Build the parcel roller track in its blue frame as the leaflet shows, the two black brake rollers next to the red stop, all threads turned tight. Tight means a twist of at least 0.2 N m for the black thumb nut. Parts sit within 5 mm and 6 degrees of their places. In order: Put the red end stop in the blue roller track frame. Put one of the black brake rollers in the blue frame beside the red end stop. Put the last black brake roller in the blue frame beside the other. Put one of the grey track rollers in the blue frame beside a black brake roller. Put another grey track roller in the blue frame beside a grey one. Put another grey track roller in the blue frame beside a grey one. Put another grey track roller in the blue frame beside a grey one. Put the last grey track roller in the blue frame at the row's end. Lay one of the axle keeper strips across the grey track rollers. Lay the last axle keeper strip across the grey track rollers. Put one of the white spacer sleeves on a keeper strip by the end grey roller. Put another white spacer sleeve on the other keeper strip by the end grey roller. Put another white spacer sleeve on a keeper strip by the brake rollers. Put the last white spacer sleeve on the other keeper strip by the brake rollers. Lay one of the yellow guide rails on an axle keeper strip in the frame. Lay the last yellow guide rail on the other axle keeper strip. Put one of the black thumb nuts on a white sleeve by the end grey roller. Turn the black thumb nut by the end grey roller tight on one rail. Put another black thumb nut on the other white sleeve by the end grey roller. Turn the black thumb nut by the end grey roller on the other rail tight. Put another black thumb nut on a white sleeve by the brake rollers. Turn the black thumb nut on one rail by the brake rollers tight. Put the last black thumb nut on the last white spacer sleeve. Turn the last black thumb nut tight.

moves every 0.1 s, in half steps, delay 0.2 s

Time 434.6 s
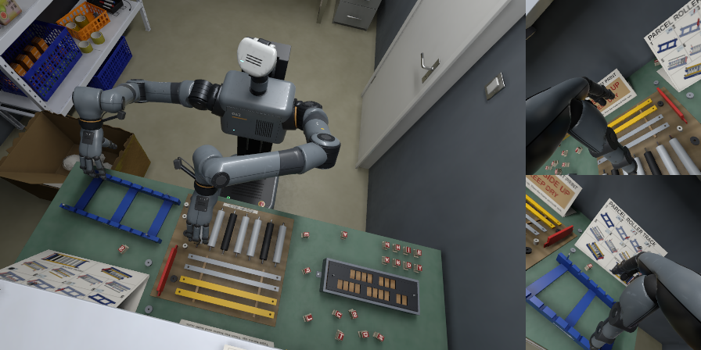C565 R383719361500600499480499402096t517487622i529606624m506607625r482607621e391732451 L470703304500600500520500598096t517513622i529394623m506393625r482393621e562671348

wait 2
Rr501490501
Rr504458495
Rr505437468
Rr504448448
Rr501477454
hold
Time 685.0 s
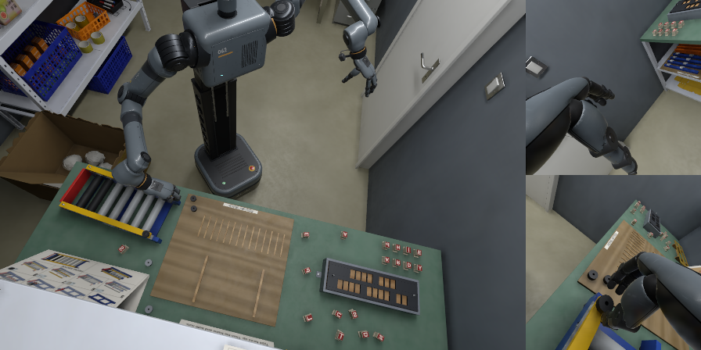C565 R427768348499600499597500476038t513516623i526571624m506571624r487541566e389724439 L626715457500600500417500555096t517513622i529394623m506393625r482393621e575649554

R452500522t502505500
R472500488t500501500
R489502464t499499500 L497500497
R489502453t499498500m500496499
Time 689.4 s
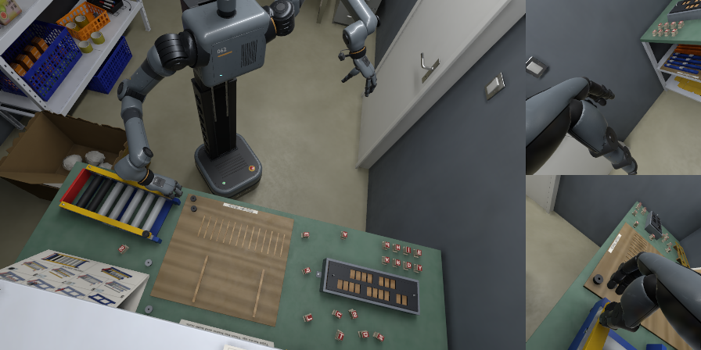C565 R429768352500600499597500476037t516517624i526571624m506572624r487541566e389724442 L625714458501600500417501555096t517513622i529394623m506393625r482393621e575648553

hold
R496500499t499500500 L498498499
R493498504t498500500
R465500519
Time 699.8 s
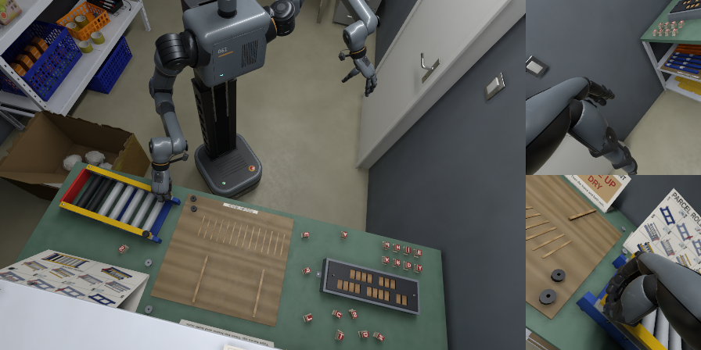C565 R426769350500600500483500401015t515531623i525559623m506565624r486542556e412737461 L626715458500600500417500555096t517513622i529394623m506393625r482393621e575648554

R493496498499516502500e494500493
R493496498500516500500
R493496498500514500500e502502493
R494496499500514502500
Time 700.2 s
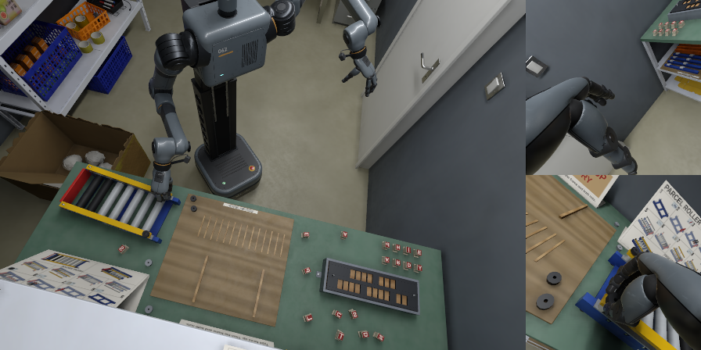C565 R426769350500600499473499404015t515531623i525559623m506565624r486542556e411737460 L626715458500600500417500555096t517513622i529394623m506393625r482393621e575648554

R494496499500516502500
R494496499500516500500
R494496499498516500500e504504493
R494496499499516502500e496500491
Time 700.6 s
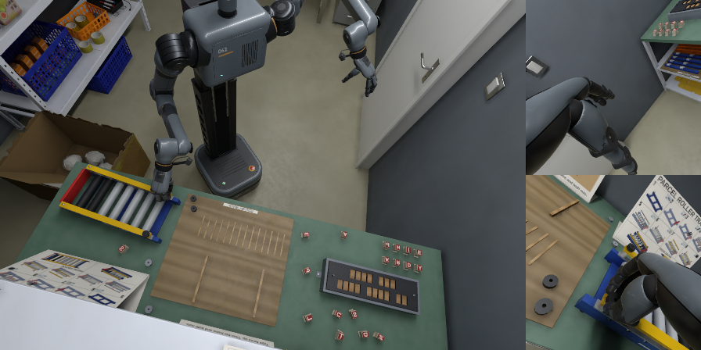C565 R426769349500600500465500406014t516531623i525559623m506565624r486542556e413738459 L626715458500600500417500555096t517513622i529394623m506393625r482393621e575648554

R494496499500516502500t509534484m500479490e493500489
R494496499500516500500e495500489
R494496499500516500500
R494496499500516502500
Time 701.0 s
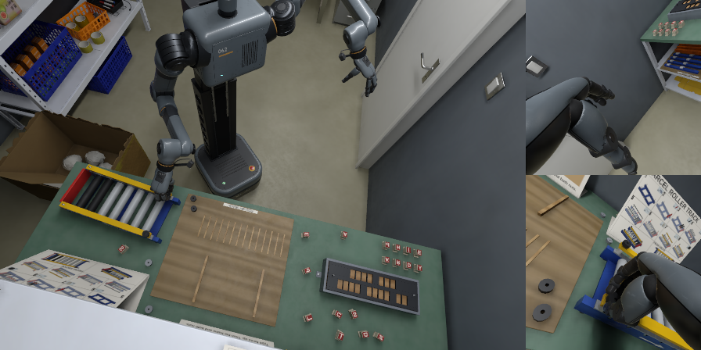C565 R426769349500600499456499410014t515531623i525559623m506566624r486542556e413738458 L626715458500600500417500555096t517513622i529394623m506393625r482393621e575648554

R494496499500516502500
R494496499500516500500
R498500500500496500500
Rt511534483i499491497
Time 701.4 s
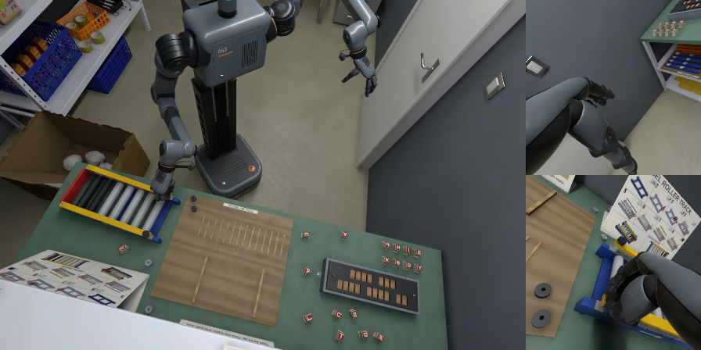C565 R426769349500600499447499415014t515531623i525559623m506566624r486542556e414739456 L626715458500600500417500555096t517513622i529394623m506393625r482393621e575648554

hold
hold
hold
Rt506523492i499494498m500485494
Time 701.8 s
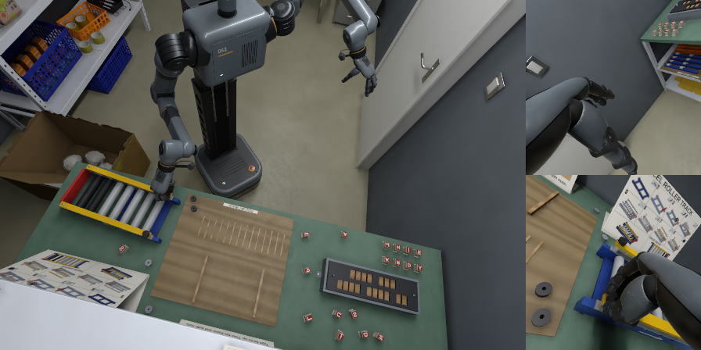C565 R426769349500600499450499414014t517532623i525560623m506566624r486542556e414739457 L626715458500600500417500555096t517513622i529394623m506393625r482393621e575648554

Rt501506499i500499500m500496499
Rt500499500i500501500m500501500
Rt501499500i500502500m500501500
Rt501499500i500502500m500502500
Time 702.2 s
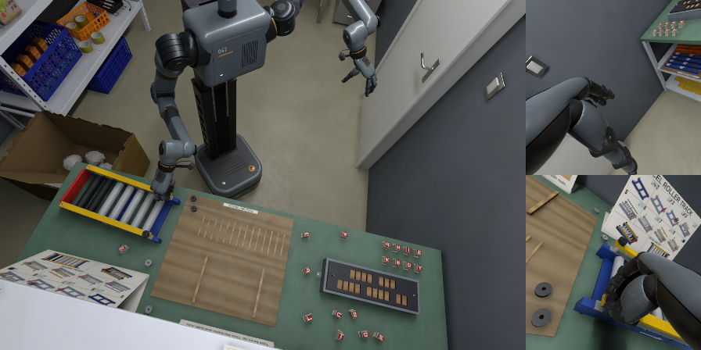C565 R426769349500600499450499414016t516530623i525560624m506566625r486542556e414739457 L626715458500600500417500555096t517513622i529394623m506393625r482393621e575648554

Rt501499500i500503500m500502500
Rt501493500i501508501m500506500r500499503
Rt500492500i501509501m500505500r500499505
Rt500494500i501506501m500502500r500499505
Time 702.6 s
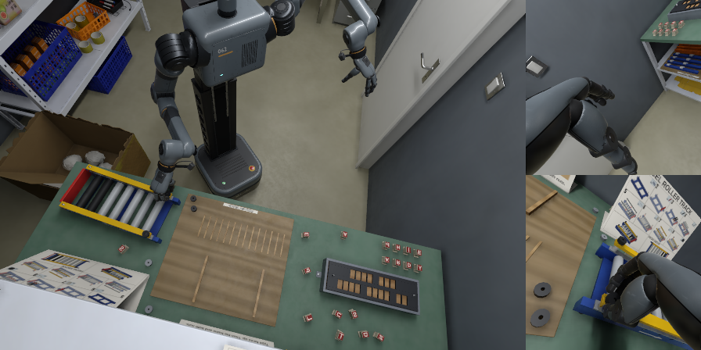C565 R426769349500600499449499414022t517528623i525563624m506569625r486542556e414739456 L626715458500600500417500555096t517513622i529394623m506393625r482393621e575648554

Rt500498500m500499500r500499506
R500496502i500501500r500499505
R500482500r500499504
R507468496500498500500
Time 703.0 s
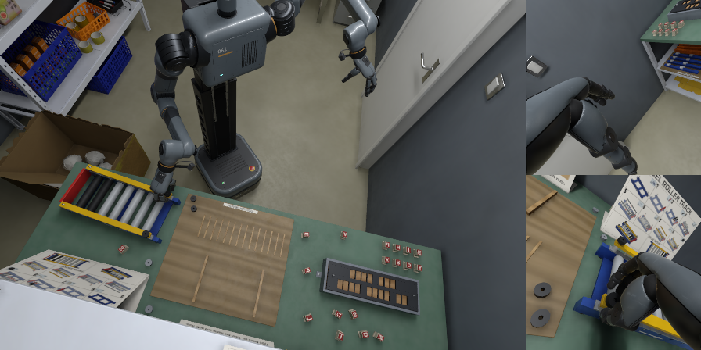C565 R426769349500600499449499414033t517521623i526571625m506572625r487541563e414739456 L626715458500600500417500555096t517513622i529394623m506393625r482393621e575648554

R530458489500494500500r500500501
R553464481500492500500
R573486472500490500500
R581514468502490501500e521512452
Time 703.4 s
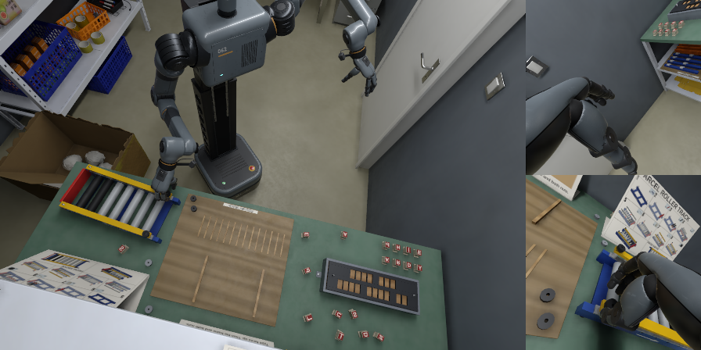C565 R430762348500600499451499413033t517521623i526571625m506572625r487540566e414740454 L625715458500600500417500555096t517513622i529394623m506393625r482393621e575648554

R573538472502490500500e520508462
R558554478500492500500e518506479
R540566486e513504495
R525566492500496498500
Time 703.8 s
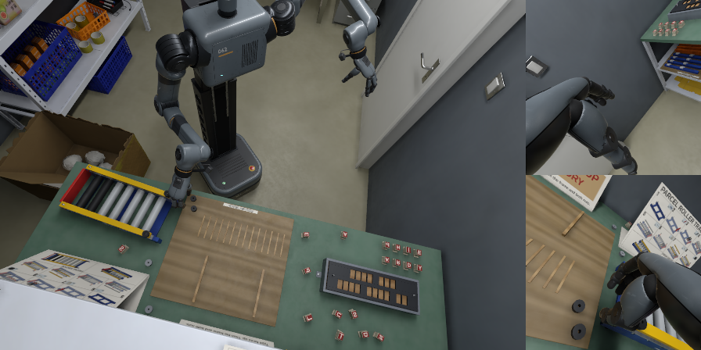C565 R446767341499600500457500409033t517521623i526571625m506572625r487540566e419742444 L626715458500600500417500555096t517513622i529394623m506393625r482393621e575648554

R510554498
R504538501
R500518500
hold
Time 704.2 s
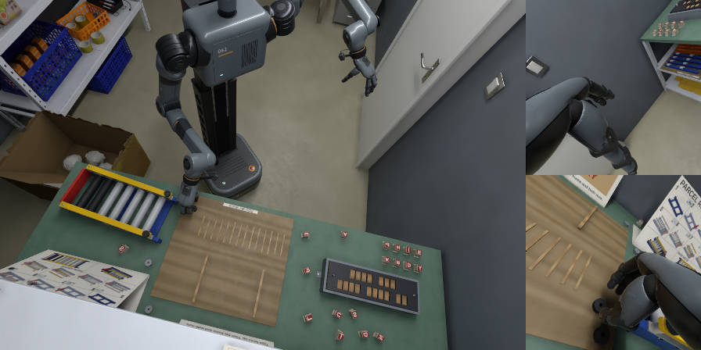C565 R450779340500600500459500409033t517521623i526571625m506572625r487540566e421743443 L626715458500600500417500555096t517513622i529394623m506393625r482393621e575648554

R498500500
hold
R500502500m500499500
R500510500498500500500t500505499i500498499m500497499
R499520502t500500501i500499500m500499500
